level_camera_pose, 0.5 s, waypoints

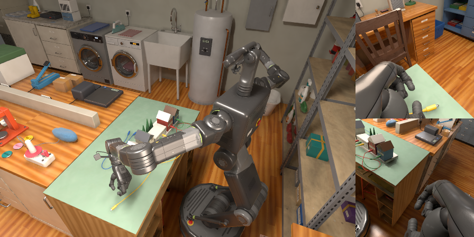R 467 733 1440, -7 92 -40, -99 0 16, 8, tips 18 30 106, 18 64 108, 6 43 74, -10 40 66, -22 39 60. L -275 907 556, -29 88 -37, -78 0 63, 11, tips 18 -28 106, 18 -65 108, 7 -44 74, -10 -41 66, -21 -40 59. Base. Camera 1865, 1 63 78, 100 -2 0
R617683610493592460401500516008t500500500i500500500m500500500r500500500l500500500 L431727389471588463422500563011t500500500i500500500m500500500r500500500l500500500 B500500500

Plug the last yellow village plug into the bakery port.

R617683610493592460401500516009t500499500 L428752383469588464424500565011
